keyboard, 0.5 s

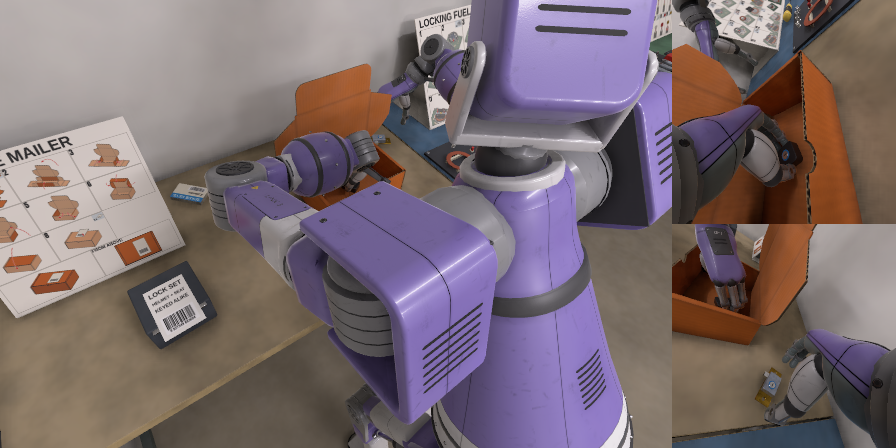R 176 624 917, 0 100 0, -99 0 -12, 73, tips 15 3 124, 21 91 125, 4 91 125, -12 91 122. L 64 678 707, -30 95 10, -43 -4 -90, 28, tips 15 -28 123, 21 -71 125, 4 -72 125, -12 -66 122. Base. Camera 1520, 3 77 64, 100 -3 0

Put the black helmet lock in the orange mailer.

R> a16 f33 s1 e2 x9 thumb 0 5 0 index 0 -2 0 middle 0 -3 0 ring 0 -4 0 L> f1 x13 thumb -2 25 10 index 1 -16 5 middle -1 -12 4
